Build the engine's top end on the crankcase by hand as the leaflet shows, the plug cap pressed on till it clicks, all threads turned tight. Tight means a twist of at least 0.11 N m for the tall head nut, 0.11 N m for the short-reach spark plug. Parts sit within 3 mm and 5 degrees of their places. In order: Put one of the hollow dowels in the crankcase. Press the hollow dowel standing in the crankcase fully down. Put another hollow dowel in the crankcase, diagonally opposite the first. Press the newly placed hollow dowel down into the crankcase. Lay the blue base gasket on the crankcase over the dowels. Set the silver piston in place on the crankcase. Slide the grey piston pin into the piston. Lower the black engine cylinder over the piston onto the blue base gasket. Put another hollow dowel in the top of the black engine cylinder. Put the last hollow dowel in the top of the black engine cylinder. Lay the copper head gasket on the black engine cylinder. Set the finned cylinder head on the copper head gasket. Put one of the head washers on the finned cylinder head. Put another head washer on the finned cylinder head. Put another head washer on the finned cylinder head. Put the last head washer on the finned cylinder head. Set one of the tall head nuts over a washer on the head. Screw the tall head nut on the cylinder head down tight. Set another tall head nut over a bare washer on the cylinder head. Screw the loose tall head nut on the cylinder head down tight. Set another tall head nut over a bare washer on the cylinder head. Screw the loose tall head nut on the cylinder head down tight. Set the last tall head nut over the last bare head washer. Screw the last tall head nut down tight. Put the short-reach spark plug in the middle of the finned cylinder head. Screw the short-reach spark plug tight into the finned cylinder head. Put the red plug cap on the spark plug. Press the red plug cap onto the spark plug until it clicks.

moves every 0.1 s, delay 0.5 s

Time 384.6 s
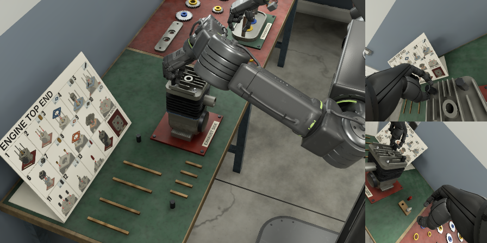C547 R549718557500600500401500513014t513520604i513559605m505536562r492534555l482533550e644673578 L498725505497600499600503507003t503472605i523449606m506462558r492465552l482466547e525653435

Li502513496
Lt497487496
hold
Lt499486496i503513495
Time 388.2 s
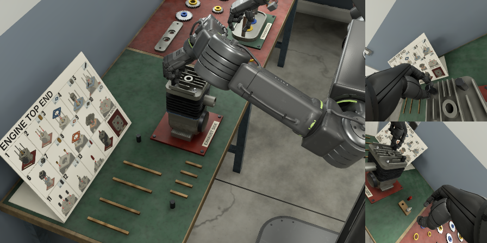C547 R549718557500600499401500513014t513520604i513559605m505536562r492534555l482533550e644673578 L498725505497600499600503507000t503469605i523453606m506462558r492465552l482466547e525653435

Lt502491498i499510498
Lt500486497i501515497
Lt497487497i502513497
Li502513496
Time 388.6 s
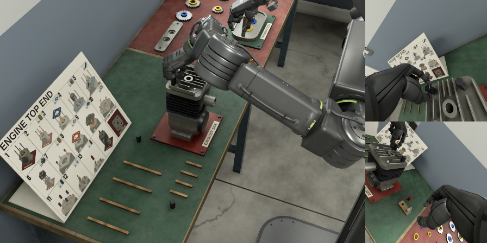C547 R549718557500600500401500513014t513520604i513559605m505536562r492534555l482533550e644673578 L498725505497600499600503507007t508474605i518447606m506462558r492465552l482466547e525653435

Lt497487497
Li503513495
Lt499486496
Lt499485496i503513496
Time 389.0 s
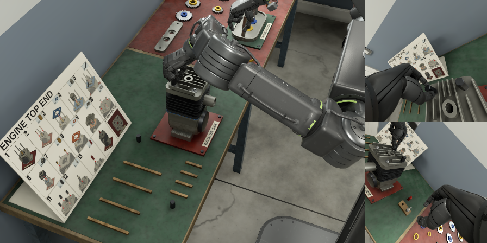C547 R549718557500600500401500513014t513520604i513559605m505536562r492534555l482533550e644673578 L498725505497600499600503507004t514472604i513450606m506462558r492465552l482466547e525653435

Li502514496
Lt501485497
hold
Lt496497499i502503499
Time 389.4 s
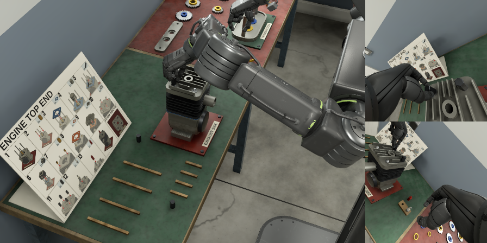C547 R549718557500600499401500513014t513520604i513559605m505536562r492534555l482533550e644673578 L498725505497600500600503507003t512472605i514450606m506462558r492465552l482466547e525653435

Lt494500499i504501499
Lt494501499i505499499
Lt498503500i502497500
Lt504505500i496495500
